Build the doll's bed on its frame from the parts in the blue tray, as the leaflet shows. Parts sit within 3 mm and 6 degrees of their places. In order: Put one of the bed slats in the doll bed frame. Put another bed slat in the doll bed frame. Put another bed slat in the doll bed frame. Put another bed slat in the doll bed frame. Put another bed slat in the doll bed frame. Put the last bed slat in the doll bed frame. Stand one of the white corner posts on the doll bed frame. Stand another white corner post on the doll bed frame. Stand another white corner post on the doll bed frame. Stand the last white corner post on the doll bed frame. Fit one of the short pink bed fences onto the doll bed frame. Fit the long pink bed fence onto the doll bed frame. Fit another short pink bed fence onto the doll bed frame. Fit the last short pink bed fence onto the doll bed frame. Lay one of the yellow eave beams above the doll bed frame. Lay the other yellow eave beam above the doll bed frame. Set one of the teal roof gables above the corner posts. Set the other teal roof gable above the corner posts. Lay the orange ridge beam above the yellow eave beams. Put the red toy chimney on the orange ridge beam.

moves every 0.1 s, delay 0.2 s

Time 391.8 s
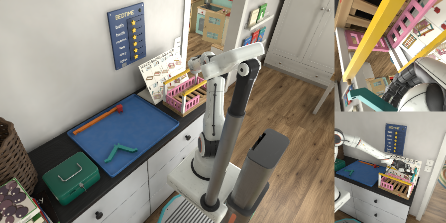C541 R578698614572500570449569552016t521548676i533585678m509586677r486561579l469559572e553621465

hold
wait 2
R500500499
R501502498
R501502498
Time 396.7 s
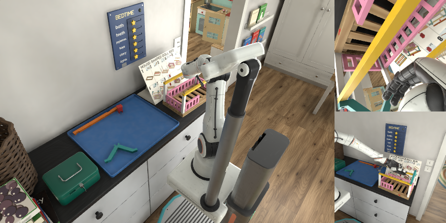C541 R562703598569507572447573544030t521541677i533592678m509592678r486557593l470555585e551617454

R457514457487495500500
R456514456486495501500
R457513457485495501500
R456513456484494501500
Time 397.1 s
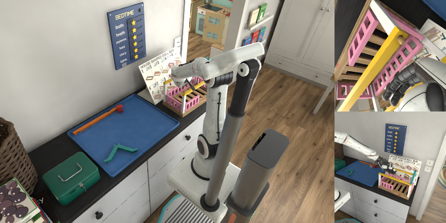C541 R542710579563519575445580526029t522541677i533592678m509592678r486557593l470555585e551615444

R457513457484493502500
R458513456484493503500
R458512457483493503500
R458513456482492503500
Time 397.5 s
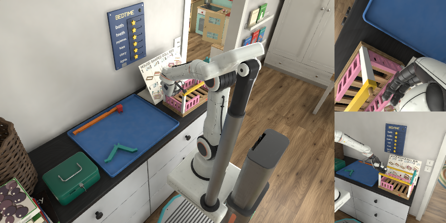C541 R523717560555536575443582502029t522541677i533592678m509592678r486557593l470555585e551615438

R458513457482492503500
R459512458482492504500
R458512457481491504500
R458511457481491505500
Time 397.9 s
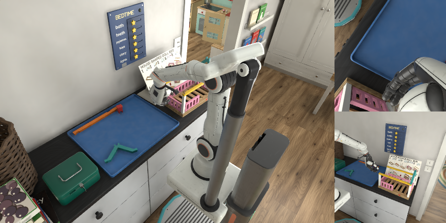C541 R505723541545555570442578476029t522541677i533592678m509592678r486557593l470555585e551614437

R459512457481491505500
R460512458481490505500
R460512459480490505500
R459512457480490506500
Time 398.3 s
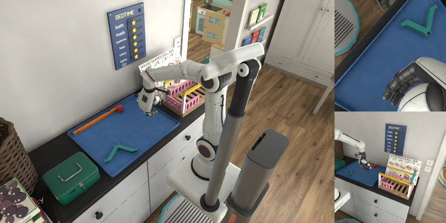C541 R486729521533574558444565449029t522541677i533592678m509592678r486557593l470555585e547615439

R460512458481490506500
R460513458480490506500
R460513458480490507500
R460513458481490507500
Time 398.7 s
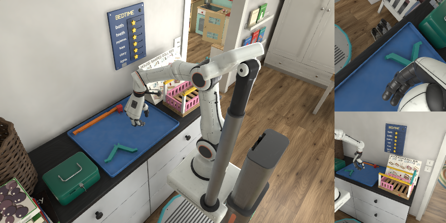C541 R468735502520590540450544426029t522541677i533592678m509592678r486557593l470555585e538617445

R461513458481490507500
R464514461482491507500
R471518467485492507500
R480520477490495505500
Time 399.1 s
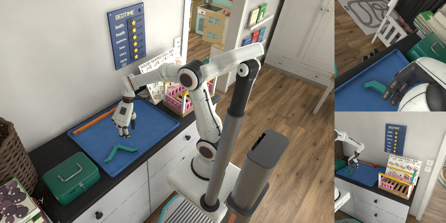C541 R450741482508598516460518410029t522541677i533592678m509592678r486557593l470555585e526622452

R490520487494497503500
R498518495497499502500
R501510499
R501502500
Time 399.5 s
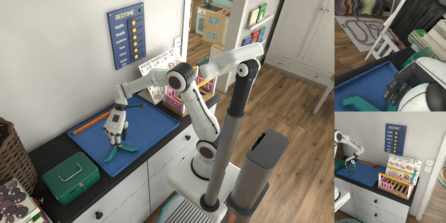C541 R439749471502600501467501405029t522541677i533592678m509592678r486557593l470555585e516628456

hold
hold
hold
hold
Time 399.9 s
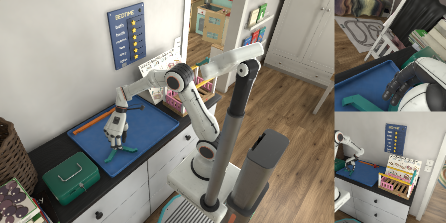C541 R439752471501600500467500405029t522541677i533592678m509592678r486557593l470555585e515629457

R502499500
R503499500
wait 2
R501499500
R501500500
R501505500
R501511501500500501500
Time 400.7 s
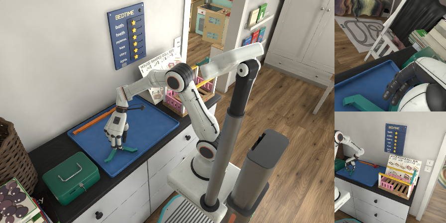C541 R440752471500600500467500405029t522541677i533592678m509592678r486557593l470555585e515629457

R501514501
R502513500
R502511500
R501509500
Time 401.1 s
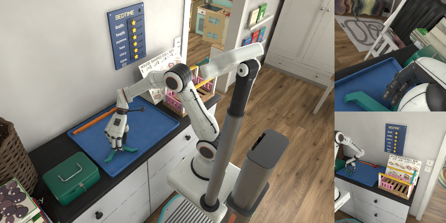C541 R439756471500600499467499405029t522541677i533592678m509592678r486557593l470555585e514630459

R501505500
hold
hold
Rt500505500i500495500m500495500
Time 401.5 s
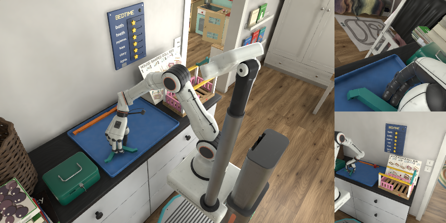C541 R439760471500600499467499405029t522542677i533592678m509592678r486557593l470555585e512632460

hold
Rt500505500i500495500m500495500
Rt500505500i500495500m500495500
Rt500501500i500494500m500495500
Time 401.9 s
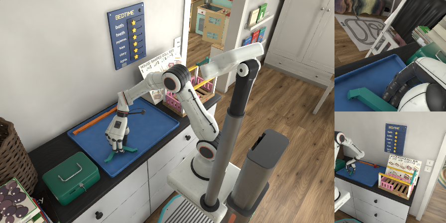C541 R440760471500600500467500405022t522545677i533587678m509588678r486557593l470555585e512632460

Rt500507498i500497499m500498499
Rt501519494i499493497m499494496r500501497l500501497
Rt503530489i498488495m499489494r500500496l501500496
Rt503531489i497486495m499487494r500500496l501501496
Ri497485495m500486494r500500496l501501496
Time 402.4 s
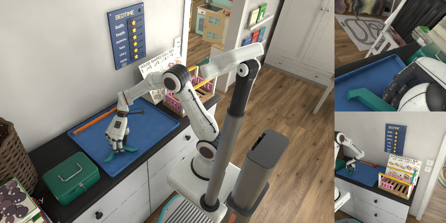C541 R440760471500600500467500405018t521546677i534585678m509585678r486557593l470556584e512632460

Rr500500496l501501496
Rm499486494r500501496l500501497
Rr500501496l500501497
R501495500
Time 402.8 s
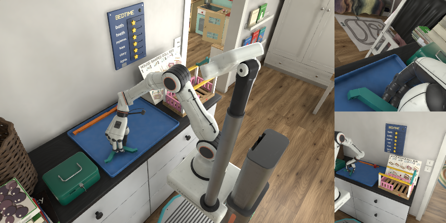C541 R440760471500600499467499405016t521548676i533585678m509585677r486557587l470557578e512632460

R501488500r499501496l500501497
R501481500
R501478499
R501479500i498485494r500502498l500501498
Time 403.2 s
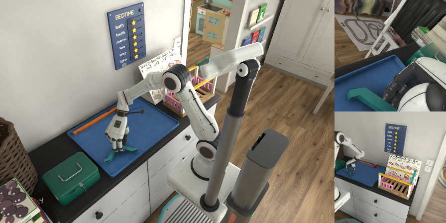C541 R439758471500600500467499405016t521548676i533585678m508585677r486558582l470558575e513631459

R501484500
R501490500
hold
hold
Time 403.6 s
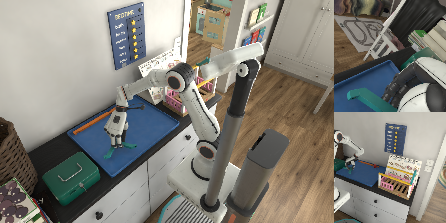C541 R439750471499600500467500405016t521548676i533585678m508585677r486560579l469559572e516628457

hold
R507489504503502499500
R513478509507504498500
R522472518512507496500
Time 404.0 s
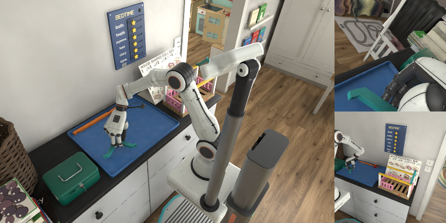C541 R439749471500600500467499405016t521548676i533585678m508585677r486560579l469560572e517628457

R529472527518510493500
R534471534521513492500
R535472535522513493500
R537472537524513493500
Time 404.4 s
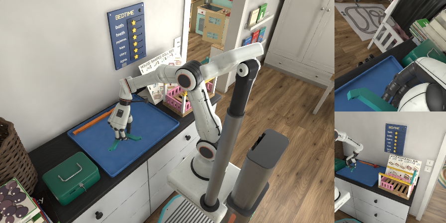C541 R448739480507598517458518411016t521548676i533585678m508585677r486560579l469560572e528621450

R536473535524513494500
R535473536524513494500
R536473537524513494500
R536474536523513495500
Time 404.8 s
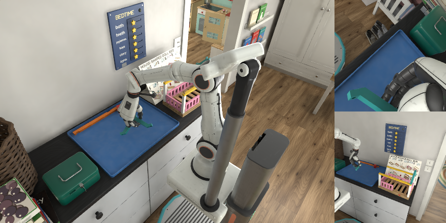C541 R464727497522586545445549432016t521548676i534585678m508585677r486560579l469560572e543616439

R537474538524513495500
R536475538524512495500
R536475538525512495500
R537475538525512496500
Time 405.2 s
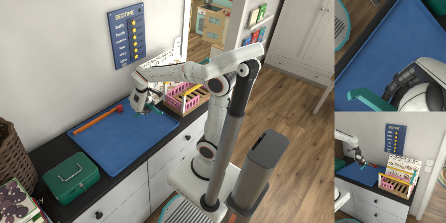C541 R481715515538565566439571465016t521548676i533585678m508585677r486560579l469560572e553614432

R538475539525512497500
R538476540525512497500
R536477538524511496500
R529481531520508497500
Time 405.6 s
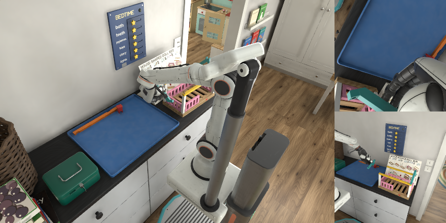C541 R498703533554538575439579504016t521548676i534585678m508585677r486560579l469560572e558614429

R522486524516506498500
R517489517512504498500t504530489r499501500
R512493513509503498500
R510495511507502498500
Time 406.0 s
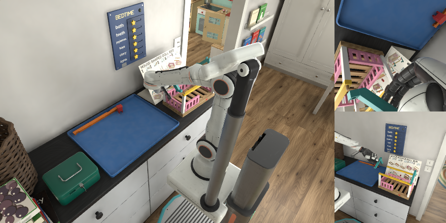C541 R512693547566514574444575535016t521548676i534584678m508585677r486560579l469560572e557614430

R510497511507502499500
R510501510507502499500
R509506509506502499500
R506511507
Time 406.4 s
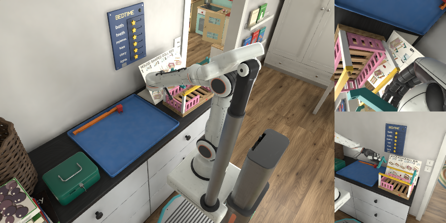C541 R517691552569505572447571546016t521548676i534585678m508585677r485561579l469560572e555614431

R502514503502500500500
R500515500501500500500
R500514500
R501508500
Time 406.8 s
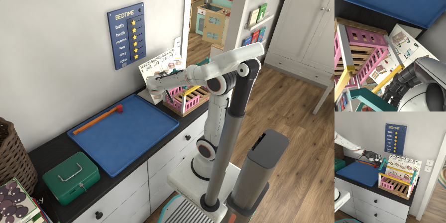C541 R519695555571500571448568551016t521548676i534585678m508585677r485561579l469560572e552614434

hold
hold
hold
R499503501
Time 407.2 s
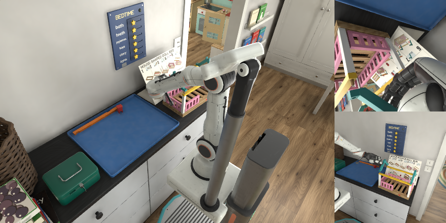C541 R519698555571500571448568551016t521548676i534585678m508585677r485561579l469560572e550614436

R498506502501500501500
R498505502
R500501500
R501499499500500500500
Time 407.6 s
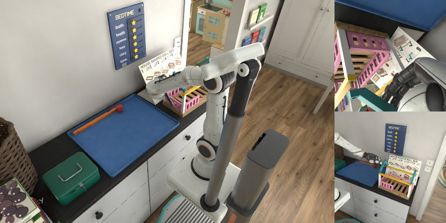C541 R519700556571500571448568552016t521548676i534585678m508585677r485561579l469560572e549615437

hold
hold
R501501499
R501502499
R501502499
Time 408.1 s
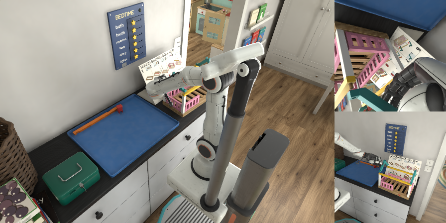C541 R518700556571500571448568552016t521548676i534585678m508585677r485561579l469560572e549615437

R501502500
hold
R501501500
R501501499
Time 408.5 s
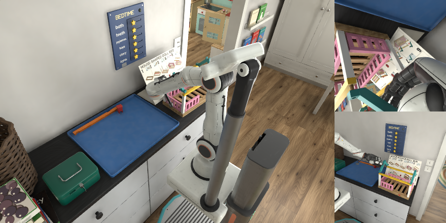C541 R518701555571500571448568552016t521548676i534585678m508585677r485561579l469560572e548615438

R501502499
hold
R500501500
R500501500
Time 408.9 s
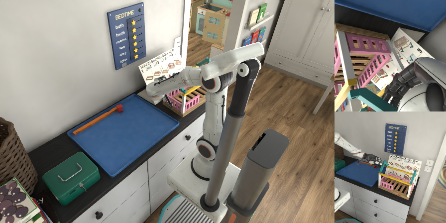C541 R519702555571500571448568552016t521548676i534585678m508585677r485561579l469560572e548615438

R501502500
R501502500
R501502500
R501501499
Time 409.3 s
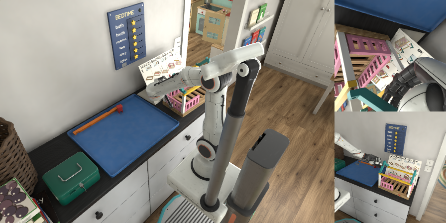C541 R519703556571500571448568552016t521548676i534585678m508585677r485561579l469560572e548615439

R501501499
R501501499
R500502500
hold
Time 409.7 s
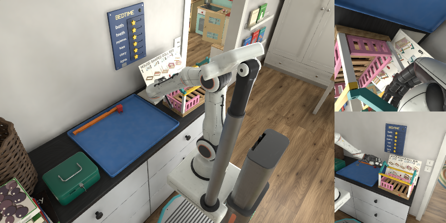C541 R519704555571500571448568552016t521548676i534585678m508585677r485561579l469560572e547615439

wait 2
Rt503516495i499492497m500493497
Rt500501500i500499500m500499500
Rt500499500i500501500m500501500
Rt500499500i500502500m500502500
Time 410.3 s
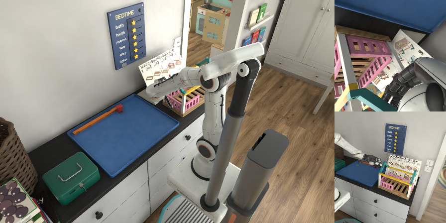C541 R518704555571500571448568552016t521547676i534585678m509585677r485561579l469560572e547615439

Rt500499500i500502500m500502500
Rt500498500i500503500m500503500
Rt500496500i500504500m500504500r500500504l501498505
Ri500504500r500498505
Rm500502500r500497510l501497508
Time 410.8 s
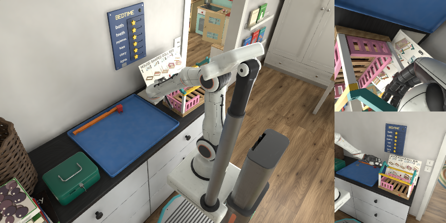C541 R518705555571500571448568552023t521544677i534588678m509588678r485561579l469560572e547615439

Rl500499505
Rr500501505l500500504
Rr500500503l501500502
Rr500500503l501500502
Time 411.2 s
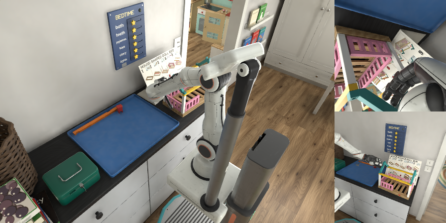C541 R518705556571500571448568552030t521541677i534591678m509592678r485557589l469556580e547615439

Rl501500502
Rr500499502l500499502
hold
Rl501499501
R497498495
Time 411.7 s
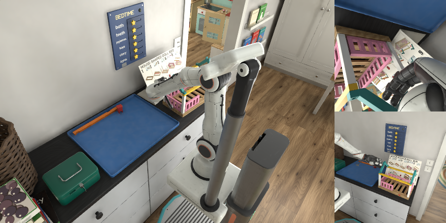C541 R518705556571500571448568552030t521541677i534592678m509592678r486557594l469556584e547615439

R489494488
R484492484
R486492485
R491494490500501500500
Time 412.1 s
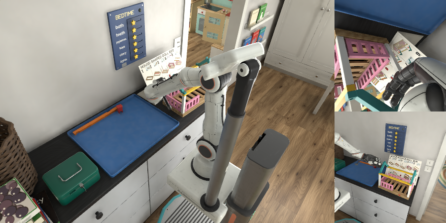C541 R515703552570500571448568552030t521541677i534592678m509592678r486557594l470555585e547615438

R497497496
R500500499
hold
hold
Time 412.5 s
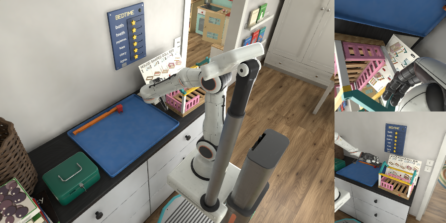C541 R512701549571500571448568552030t521541677i534592678m509592678r486557594l470555585e547615437

Rt507503500i501507501m500502501
Rt540520496i503536501m501519506r500499507l500500502
Rt565546478i504577487m500565504r498510545l499500519
Rt562568455i503588469m499590489r492567575l489531556
Rt525576441i500564464m497592465r490631545l474592551
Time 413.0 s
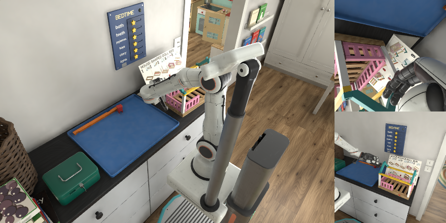C541 R512701549571500570448568552034t536546677i535605680m509598680r486556596l470555585e547615437

Rt491562449i500532474m497553469r490625497l474609514
Rt485533472i500514486r499568473l485575482
Rt491509495i500504496m499502498l499518490
Rt498493510i501491510m500471519r502489508l500502498
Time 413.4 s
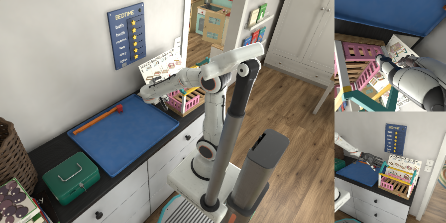C541 R512702549571500570448568552047t594635613i538698644m507708655r475679661l445642645e547615437

Rt490483520i503475522m501391522r504429525l504469516
Rt476476523i504469524m501355467r509370490l516412505
Rt465478517i502469520m501394418r509383431l523395461
Rt465490507i500481511m501463425r513441420l516432431
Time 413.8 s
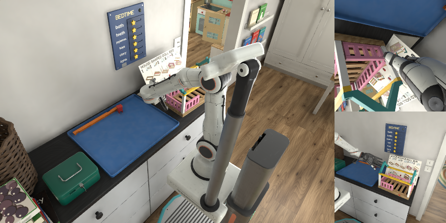C541 R512701549571500570448568552020t584636618i540690651m506662677r477669664l445656637e547615437

Rt477495501i499490505r501492453
Rt491492494i499494502m500501491r499500484l503501480
Rt502490497r500501493l501501494
R495500497499501502500t500496499
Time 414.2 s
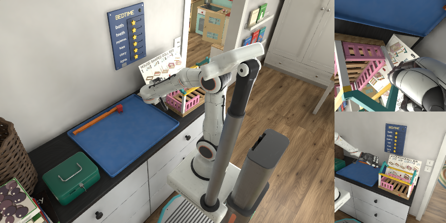C541 R512701549571500570448568552000t545621637i541660671m508557594r486553590l468552583e547615437

R484502492498502504500t499497500
R470506488497503508500t499498500
R458510484495505512500
R451514482493507515500
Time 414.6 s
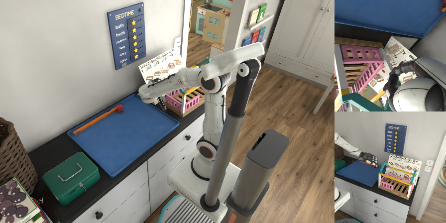C541 R509702547572503570447567552000t547612634i541656672m508557591r486554584l469553577e546615438

R447515482492507516500
R445516481491507517500
R447516481491508518500
R447516481491508518500
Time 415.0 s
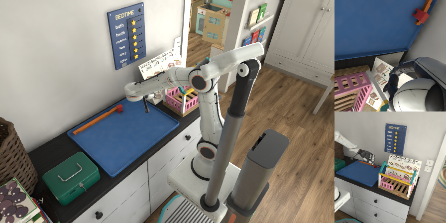C541 R488709539575524562439560551000t546611634i541656672m508557591r486554584l469553577e536617442

R447516481491507517500
R447515482491507517500
R447515482491508517500
R447516481491508518500
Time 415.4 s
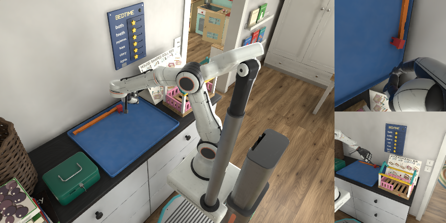C541 R464718530573549548431551552000t546611634i541656672m508557591r486554584l469553577e525621445

R448516482491508518500
R448515482490508517500
R447516482490508517500
R449516483491508516500
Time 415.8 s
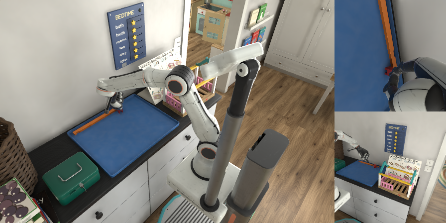C541 R440726521563571532427541554000t546611634i541656672m508557591r486554584l469553577e514627448

R449516483491508517500
R448516482490508517500
R448517482490508517500
R450516483490508516500
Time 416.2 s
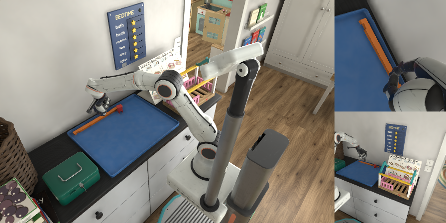C541 R416734512548586514426532558000t546611634i541656672m508557591r486554584l469553577e504635451

R452515484490508516500
R456516486491508515500
R465516489493507512500
R475516492495505509500
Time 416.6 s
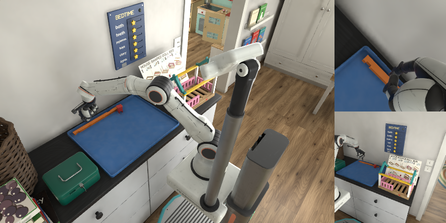C541 R392742502529596495427526563000t546611634i541656672m508557591r486554584l469553577e494644453

R488516496497502506500
R497512499499501504500
hold
R501500500
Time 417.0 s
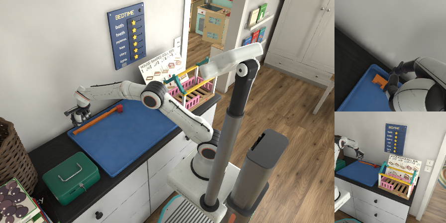C541 R380750498518597486428523566000t546611634i541656672m508557591r486554584l469553577e489650455

hold
hold
R502503500
R503507499
